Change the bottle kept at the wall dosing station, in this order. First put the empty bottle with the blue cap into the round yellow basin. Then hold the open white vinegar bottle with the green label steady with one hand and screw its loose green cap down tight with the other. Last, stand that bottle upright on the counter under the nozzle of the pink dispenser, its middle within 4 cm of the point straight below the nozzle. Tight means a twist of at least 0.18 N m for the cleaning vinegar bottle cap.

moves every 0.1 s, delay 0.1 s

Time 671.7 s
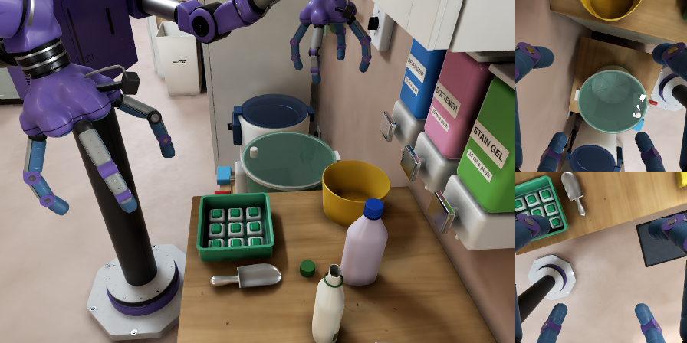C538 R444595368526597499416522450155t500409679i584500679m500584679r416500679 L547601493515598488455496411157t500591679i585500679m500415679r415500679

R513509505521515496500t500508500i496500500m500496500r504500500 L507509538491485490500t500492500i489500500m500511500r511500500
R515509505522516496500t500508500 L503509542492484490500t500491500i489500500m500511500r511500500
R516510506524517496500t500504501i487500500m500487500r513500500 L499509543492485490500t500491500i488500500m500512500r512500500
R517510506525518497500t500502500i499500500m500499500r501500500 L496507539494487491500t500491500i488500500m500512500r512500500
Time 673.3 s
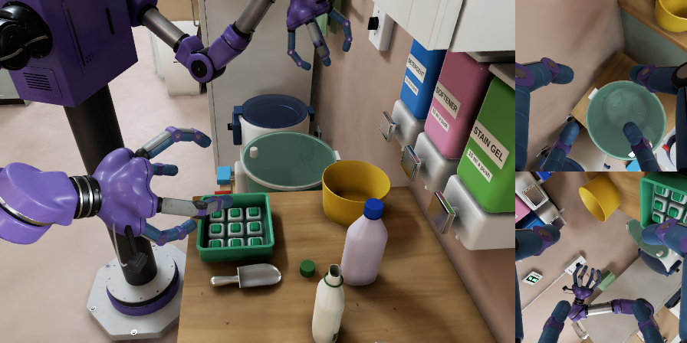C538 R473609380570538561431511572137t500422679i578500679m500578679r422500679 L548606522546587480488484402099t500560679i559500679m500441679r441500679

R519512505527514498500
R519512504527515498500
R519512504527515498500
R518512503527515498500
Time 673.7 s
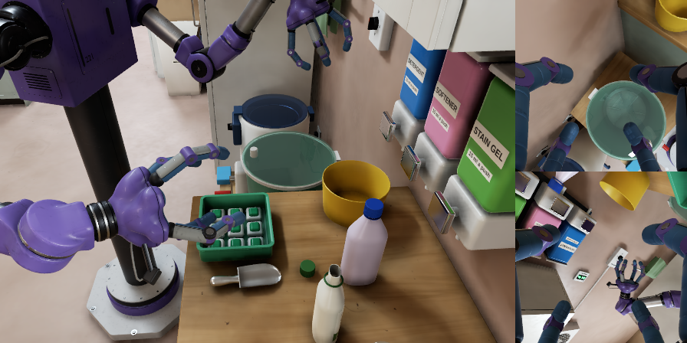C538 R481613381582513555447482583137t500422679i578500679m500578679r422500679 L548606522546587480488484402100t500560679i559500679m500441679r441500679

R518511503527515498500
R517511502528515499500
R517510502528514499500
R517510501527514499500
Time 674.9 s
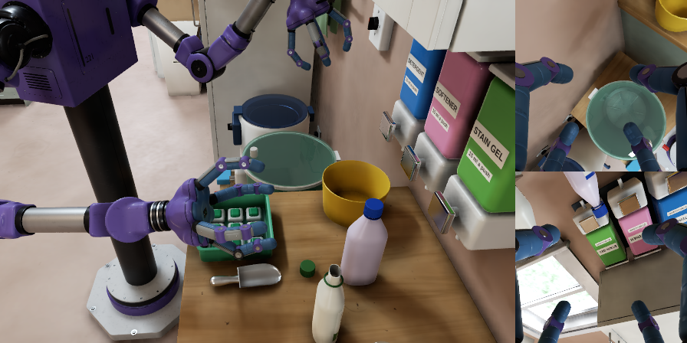C538 R502624381598483492486405527137t500422679i578500679m500578679r422500679 L548606522546587480488484402100t500560679i559500679m500441679r441500679

R516507503520506504500
R518507505521506504500
R521508505524506505500
R525510506527505506500
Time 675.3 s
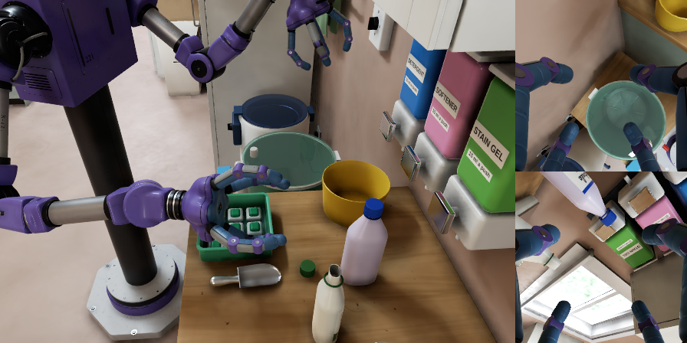C538 R509628382598493480492400497137t500422679i578500679m500578679r422500679 L548606522546587480488484402100t500560679i559500679m500441679r441500679

R529511508529504507500
R532511509530504508500
R533510509529503509500
R533510509528502510500
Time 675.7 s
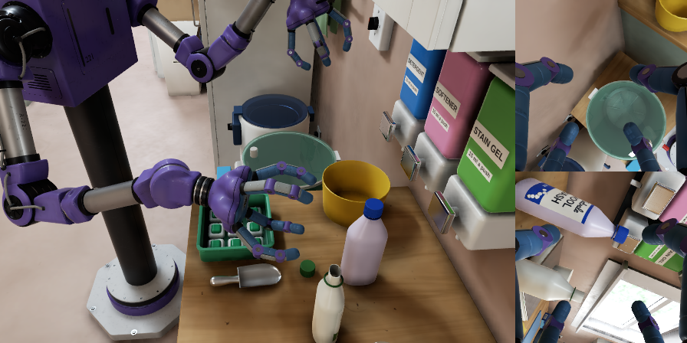C538 R522633385596513476501410456137t500422679i578500679m500578679r422500679 L548606522546587480488484402100t500560679i559500679m500441679r441500679

R529508508524502509500
R524505507519501508500
R516504504513500506500
R510502502508500504500
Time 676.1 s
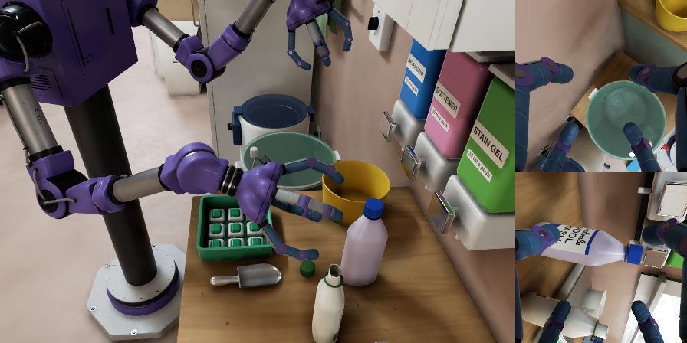C538 R533637389593531481509430429137t500422679i578500679m500578679r422500679 L548606522546587480488484402100t500560679i559500679m500441679r441500679

hold
R501500500
hold
hold
R503501499t500505500i495500500m500495500r505500500
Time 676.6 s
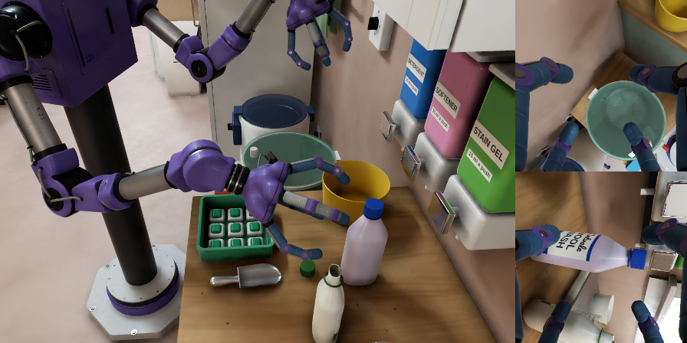C538 R535637389592534482511433426137t500422679i578500679m500578679r422500679 L548606522546587480488484402100t500560679i559500679m500441679r441500679

R507502498
R513504496t500505500i495500500m500495500r505500500
R517506495t500504500i495500500m500495500r505500500
R522507494t500504500i495500500m500495500r505500500
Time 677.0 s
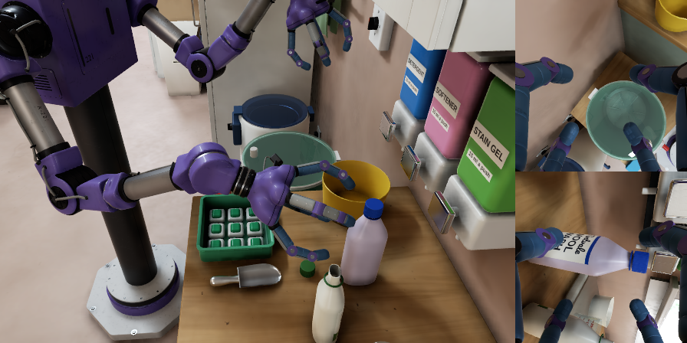C538 R539639388592534483511433426127t500427679i573500679m500573679r427500679 L548606522546587480488484402100t500560679i559500679m500441679r441500679

R525508493t500505500i495500500m500495500r505500500
R525508494t500505500i495500500m500495500r505500500
R522507495t500505500i495500500m500495500r505500500
R518504496t500505500i495500500m500495500r505500500
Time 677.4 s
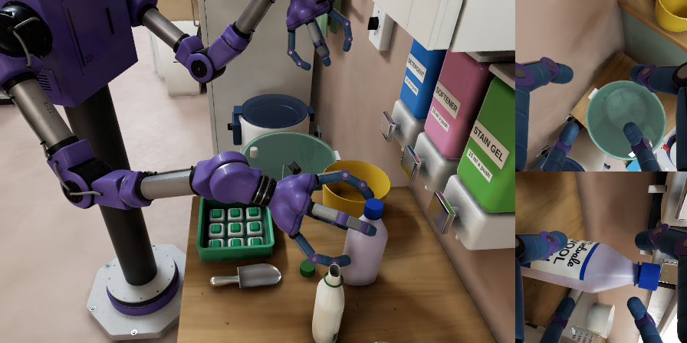C538 R549642386592534483511433426115t500433679i567500679m500567679r433500679 L548606522546587480488484402100t500560679i559500679m500441679r441500679

R515503498t500505500i495500500m500495500r505500500
R510502498t500505500i495500500m500495500r505500500
R506501498t500505500i495500500m500495500r505500500
R503500499t500505500i495500500m500495500r505500500
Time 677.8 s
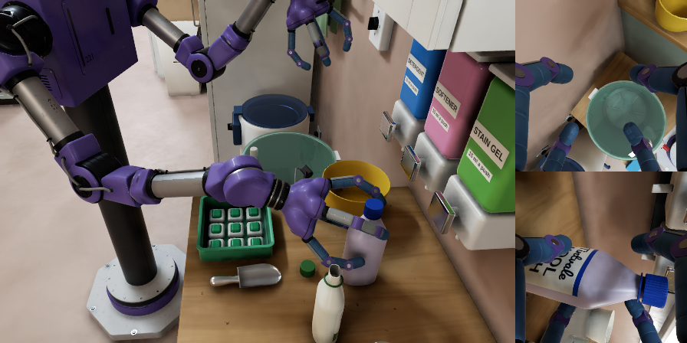C538 R555643384592534483511433426103t500439679i561500679m500562679r438500679 L548606522546587480488484402100t500560679i559500679m500441679r441500679

Rt500505500i495500500m500495500r505500500
Rt500505500i495500500m500495500r505500500
Rt500505500i495500500m500495500r505500500
Rt500505500i495500500m500495500r505500500
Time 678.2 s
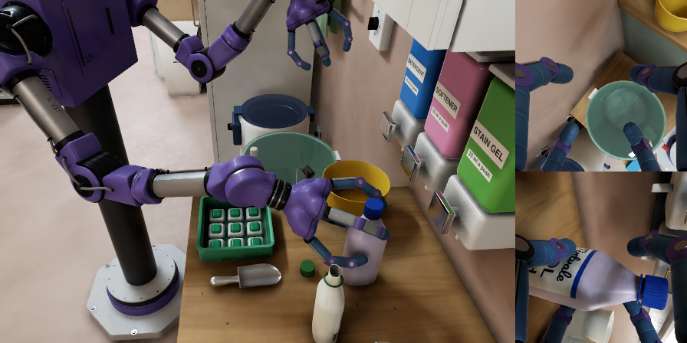C538 R555643384592534482511433426091t500446679i556500679m500556679r444500679 L548606522546587480488484402100t500560679i559500679m500441679r441500679

Rt500505500i495500500m500495500r505500500
Rt500505500i495500500m500495500r505500500
Rt500501500i495500500m500495500r501500500
Ri495500500m500495500
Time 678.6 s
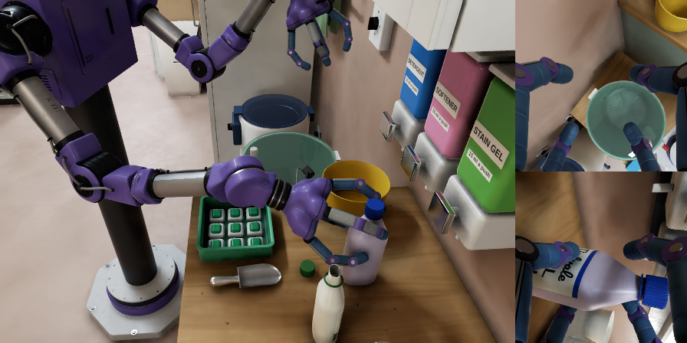C538 R555643384592534482511433426079t500451679i550500679m500550679r449501679 L548606522546587480488484402100t500560679i559500679m500441679r441500679

Ri495500500m500495500
Ri495500500m500495500
Ri495500500m500495500
Ri495500500m500495500
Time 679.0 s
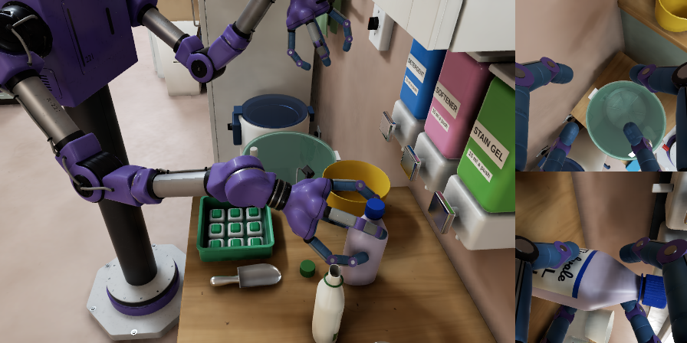C538 R555643384592534482511433426074t500450679i544500679m500544679r448501679 L548606522546587480488484402100t500560679i559500679m500441679r441500679

Ri495500500m500495500
Ri495500500m500495500
Ri495500500m500495500
Ri495500500m500495500
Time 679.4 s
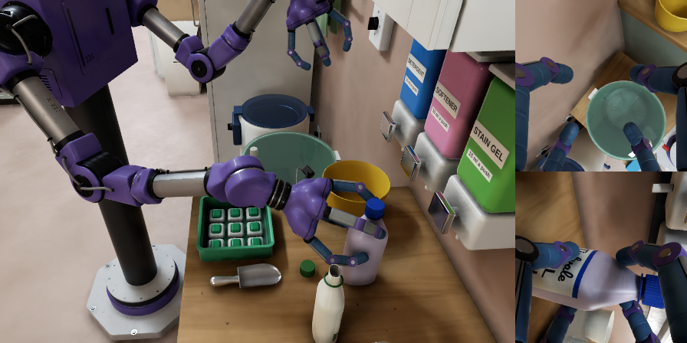C538 R555643384592534482511433426068t500450679i538500679m500538679r448501679 L548606522546587480488484402100t500560679i559500679m500441679r441500679

Ri495500500m500495500
Ri500500499m500495500
Rt500502499i498500499m500499499r502499499
Rt500508498i490500496m500491496r510500497
Rt500513496i481500492m500484492r519500494
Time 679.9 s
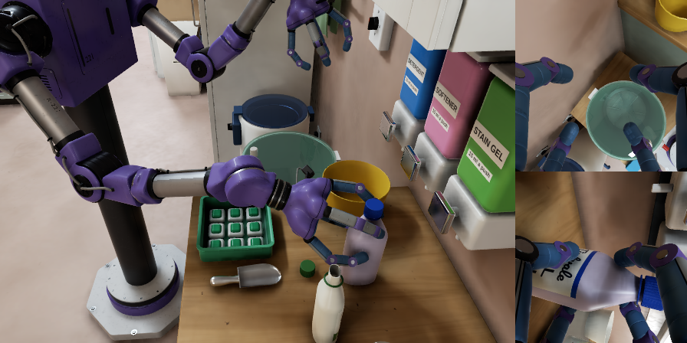C538 R555643384592534482511433426064t500450679i536500679m500534679r448500679 L548606522546587480488484402100t500560679i559500679m500441679r441500679

Rt500516495i477501490m500478490r523499493
Rm502480491
Rt500514495r518495494
Ri481503491m504482492r516493495
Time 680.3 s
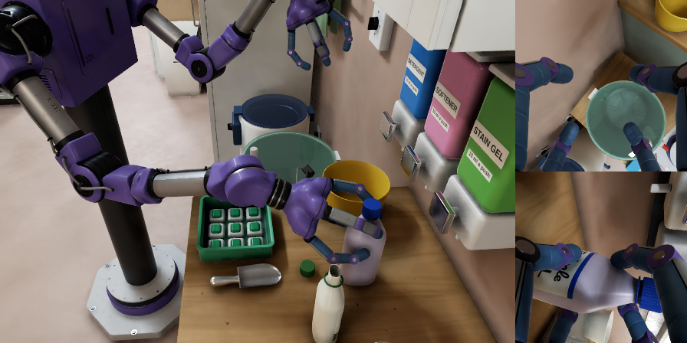C538 R555643384592534482510433426057t500454678i531498678m497530677r455504677 L548606522546587480488484402100t500560679i559500679m500441679r441500679

Ri481504491m505482492r516492495
R499501500r516491495
R497498501
R496492505500499500500
R496484510500498499500i481506491m507483492r517490494
R496474517499497498500
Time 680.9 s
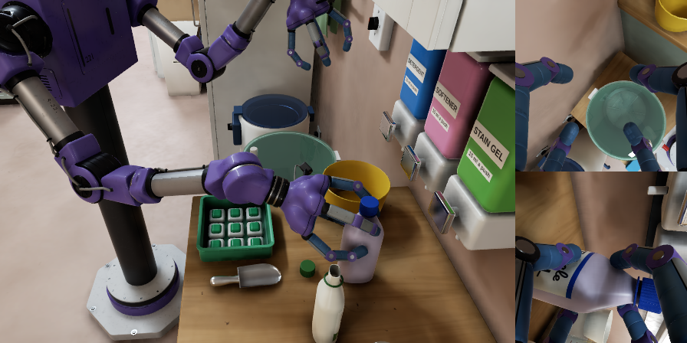C538 R554641386593534483511433426054t500454678i529498677m498528676r454504678 L548606522546587480488484402100t500560679i559500679m500441679r441500679

R496469523498495498500t500515495i485506493m507486493
R496463528498494498500
R498461532498493497500r517489494
R498461536498492497500
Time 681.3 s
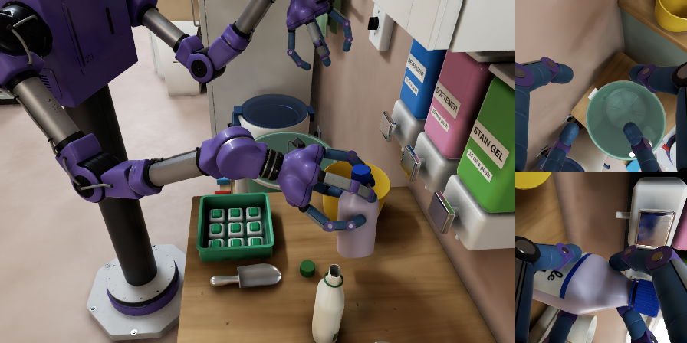C538 R552627396595531489514431429054t500454678i529498677m498528676r454503678 L548606522546587480488484402100t500560679i559500679m500441679r441500679

R498463539498491497500m508487494r517488494
R498468543499491496500
R498475546500491496500
R498484548501490497500i485507493r517487493
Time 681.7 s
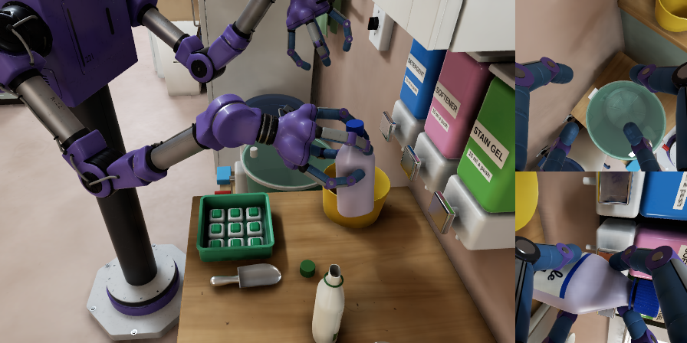C538 R551612414597526499519429433055t500454678i529498677m498528676r454503678 L548606522546587480488484402100t500560679i559500679m500441679r441500679

R498492549501490498500
R501500546502491498500r517486493
R503505540502492498500
R504508529502494498500
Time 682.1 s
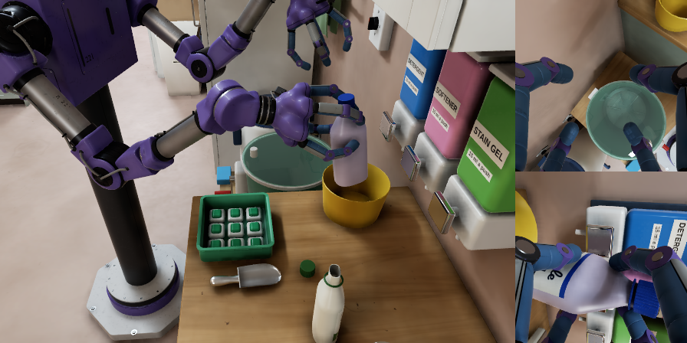C538 R551609434597522512525429434055t500454678i527500676m500528677r453502678 L548606522546587480488484402100t500560679i559500679m500441679r441500679

R505509520501496499500i489505495r520487493
R505508512
R504506505
R502503501m504488494
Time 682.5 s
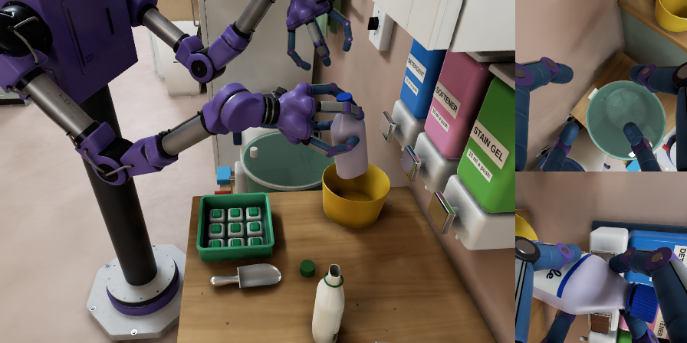C538 R553613442596521517527429434054t500453678i527500676m500528677r452501678 L548606522546587480488484402100t500560679i559500679m500441679r441500679

hold
hold
hold
R501503500500499501500t500515494i490504495
R503508500500500503500
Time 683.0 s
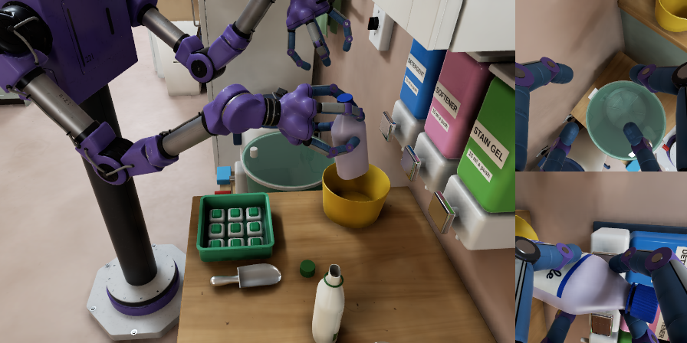C538 R553613442596521517527430434054t500453678i527500676m500528677r452501678 L548606522546587480488484402100t500560679i559500679m500441679r441500679

R505515500499500505500
R507521501497500507500i491504496m503488494
R509526501497500509500
R510528502497500510500
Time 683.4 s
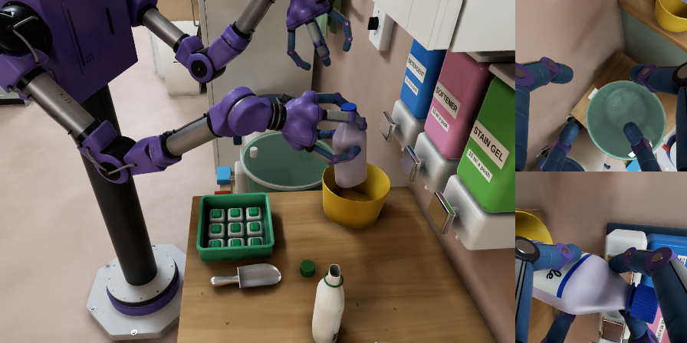C538 R556621442594529517533430436054t500454678i527500676m500528677r452501678 L548606522546587480488484402100t500560679i559500679m500441679r441500679

R510529502498500509500
R510529502498501508500m502489495
R509526502498501506500
R507520502499500504500t499516494i492503497r521488492
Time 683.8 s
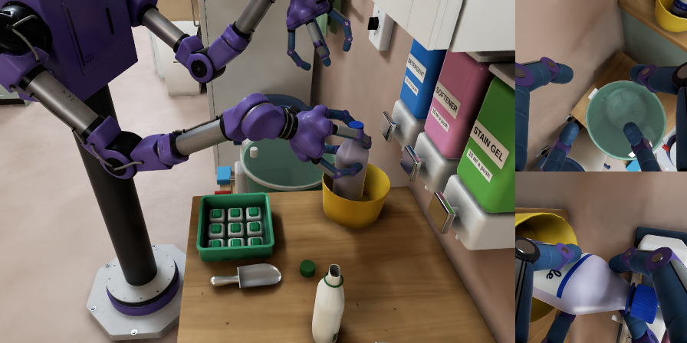C538 R560633443590541515541433438054t500454678i527500676m500528677r452501678 L548606522546587480488484402100t500560679i559500679m500441679r441500679

R504516501
R501511500500500501500
R500508500
R500504500
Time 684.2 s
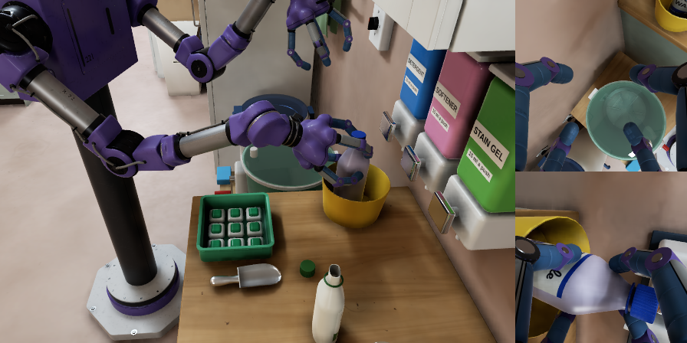C538 R561640443589544515543434439054t500454678i527500676m500528677r452501678 L548606522546587480488484402100t500560679i559500679m500441679r441500679

hold
hold
Rt500512496i494502498m501492497r516496495
Rt500504499i498501499m500497499r506497499
Rt500499500i501500500m500501500r499500500
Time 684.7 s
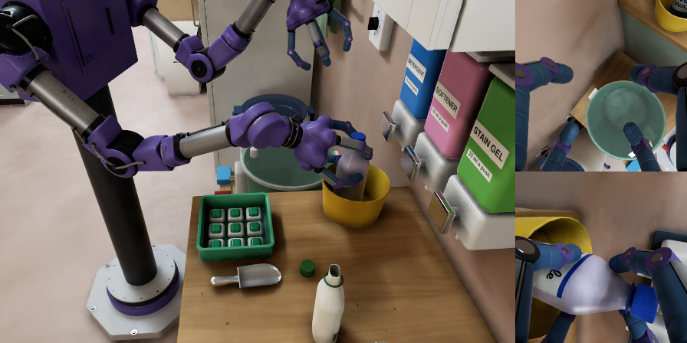C538 R561641443589544515543434439055t500454678i527500676m500528677r452501678 L548606522546587480488484402100t500560679i559500679m500441679r441500679

Rt500497500i503500500m500503500r497499500
Rt500495500i505500500m500505500r495499500
Rt500483500i530500501m500529500r483498500
Rt500483500i529500502m500528501r482498500
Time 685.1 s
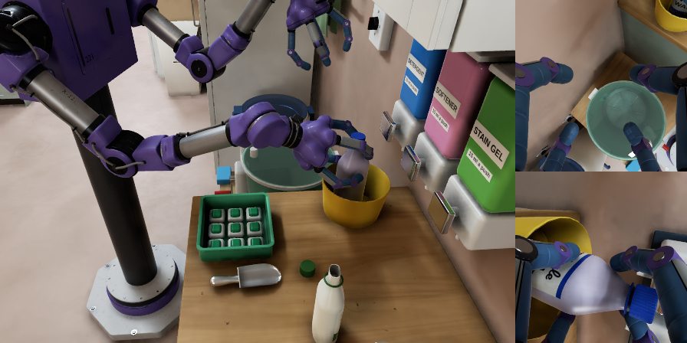C538 R561640443589544515543434439061t500450678i530500676m500531677r449502678 L548606522546587480488484402100t500560679i559500679m500441679r441500679

Rt500492500r490499500
Rt500503501r501500501
Ri504500501r506500501
Rt500503500
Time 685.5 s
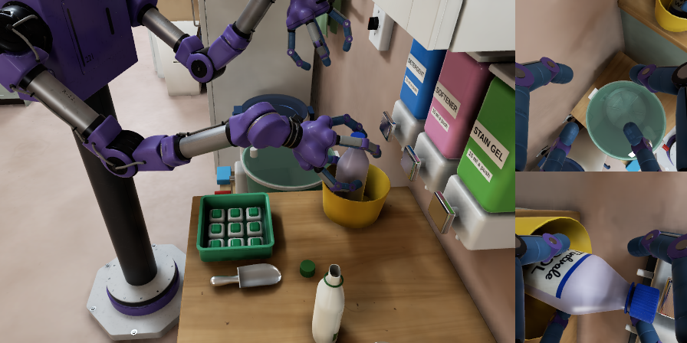C538 R561640443589544515543434439101t500437679i558500678m500558678r435500678 L548606522546587480488484402100t500560679i559500679m500441679r441500679

Rm500501501
hold
hold
hold
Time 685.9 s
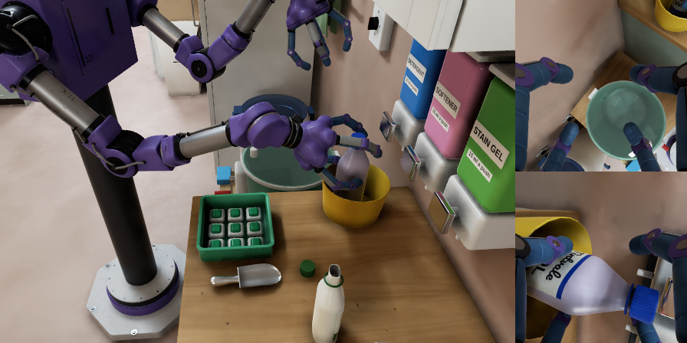C538 R561640443589544515543434439099t500440679i560500679m500559679r440500679 L548606522546587480488484402100t500560679i559500679m500441679r441500679

R500499500
R500498500
R500497500
R500497500
